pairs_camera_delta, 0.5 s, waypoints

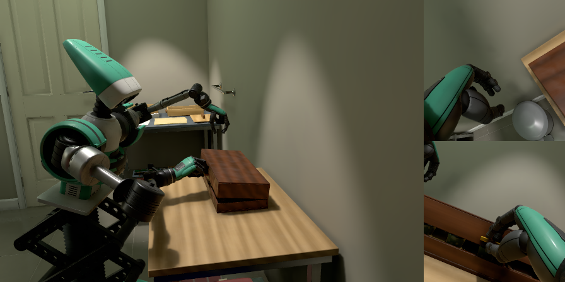R -34 121 1427, 73 35 59, 51 -85 -13, 6, tips 15 33 124, 24 53 124, 7 55 125, -10 43 56, -22 42 51. L 35 -49 1718, 3 97 25, -98 8 -19, 24, tips 15 -27 124, 23 -67 126, 6 -66 125, -10 -40 66, -22 -39 59. Base. Camera 547, -3 -97 -24

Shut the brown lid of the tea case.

R: position x=-3 y=+27 z=+7 rotation rx=+0.1 ry=+0.4 rz=-1.7 grip=-6 thumb thumb_x=+2 thumb_y=+7 thumb_z=-1 index index_x=-1 index_y=-1 index_z=+0 middle middle_x=-1 middle_y=-5 middle_z=-1 ring ring_x=+0 ring_y=+0 ring_z=+2 little little_x=+1 little_y=-1 little_z=+0 | L: position x=+1 y=+0 z=+0 grip=+1 thumb thumb_x=+0 thumb_y=+0 thumb_z=+0 index index_x=+0 index_y=+0 index_z=+0 middle middle_x=+0 middle_y=+0 middle_z=+0 ring ring_x=+0 ring_y=+0 ring_z=-1 little little_x=+1 little_y=+0 little_z=+0 | base forward=+0 left=+0 turn_left=+0.0
